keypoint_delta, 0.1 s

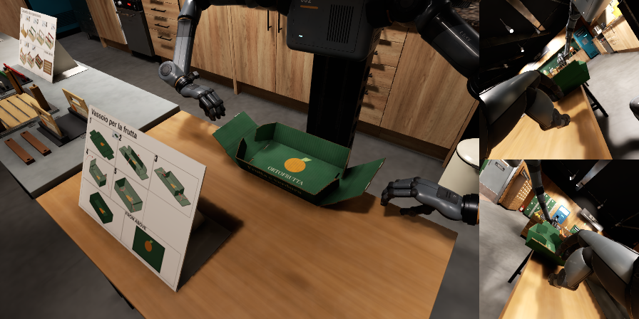R -120 553 869, 41 84 -37, 61 -55 -57, 41, tips 17 18 123, 26 75 124, 6 76 124, -15 76 121. L 352 591 481, -47 82 33, 67 58 -47, 38, tips 17 -19 123, 26 -71 124, 6 -74 124, -15 -76 121. Base. Camera 642, -4 66 75, 100 7 0

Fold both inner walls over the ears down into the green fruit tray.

R504538498501501498505493494t500499500i500500500m500500500r500501500 L500500500503503498497498502t500501500i500496501m500498501r500500500 B500500500
